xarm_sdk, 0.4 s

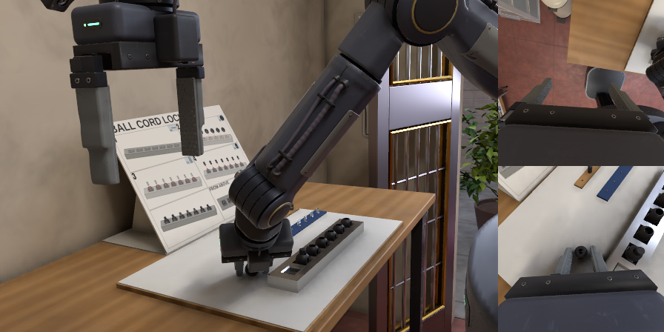R 520 -25 27, 37 -55 -75, -83 -56 0, 34. L 417 342 297, 0 0 -100, 0 -100 0, 110. Camera 151 675 369, 45 -87 -20, -89 -45 -5
right.set_servo_cartesian([519.7, -24.7, 26.6, -179.9, -41.7, -56.0])
right.set_gripper_position(265)
left.set_servo_cartesian([417.4, 342.3, 297.1, 180.0, 0.1, 0.0])
left.set_gripper_position(850)

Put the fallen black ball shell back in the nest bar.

right.set_servo_cartesian([519.6, -24.7, 26.4, -179.9, -41.7, -56.0])
right.set_gripper_position(149)
left.set_servo_cartesian([417.5, 342.4, 297.0, 180.0, 0.1, 0.0])
